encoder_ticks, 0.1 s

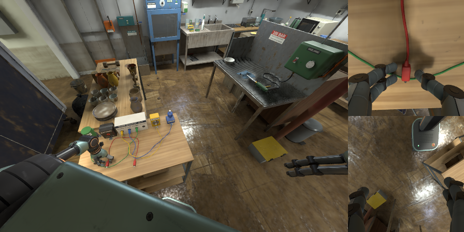R joints 13 120 139 -60 77 132, 314 -326 489, 0 0 -100, 0 100 0, 126, tips 0 -75 146, 12 74 147, -12 74 147. L joints -29 55 83 62 -65 109, 230 538 24, -13 -7 -99, 46 -89 0, 29, tips 0 24 145, 12 -23 147, -12 -23 147. Torso joints 927. Base. Camera 125 25 824, 61 20 -77, 31 -95 0
2191,3417,3628,1366,2923,3549,126,0,-75,146,12,74,147,-12,74,147,1718,2671,2996,2749,1308,3293,29,0,24,145,12,-23,147,-12,-23,147,927,0,0,2048

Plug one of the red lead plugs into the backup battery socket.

2191,3416,3628,1366,2923,3549,126,0,-75,146,12,74,147,-12,74,147,1726,2660,2988,2738,1307,3287,30,0,24,145,12,-23,147,-12,-23,146,927,0,0,2048
